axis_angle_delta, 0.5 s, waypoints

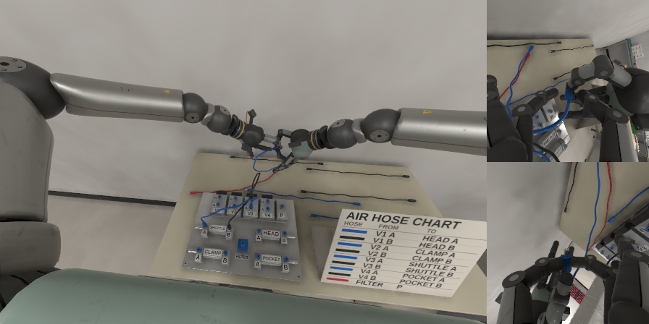R 578 -70 1122, 38 64 -67, -71 -27 -66, 5, tips 0 -13 128, 23 78 145, 0 9 130, -23 80 145. L 570 -57 1136, 22 -76 -62, -39 -65 66, 30, tips 0 25 145, 23 -102 129, 0 -23 147, -23 -103 129. Base. Head 6 49. Camera 133 7 1553, 65 7 -76, 10 -99 0

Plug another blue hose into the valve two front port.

right position: 0.0 0.0 0.0; gripper: 0.0; thumb: 0.0 1.4 -0.9; index: 0.0 0.0 0.0; middle: 0.0 -2.3 -1.6; ring: 0.0 0.1 0.0
left position: 0.0 0.0 -0.1; gripper: 1.6; thumb: 0.0 -0.8 0.0; index: 0.0 0.0 0.0; middle: 0.0 0.8 0.0; ring: 0.0 0.0 0.0
base: 0.0 0.0 0.0
head: 0.1 -0.1
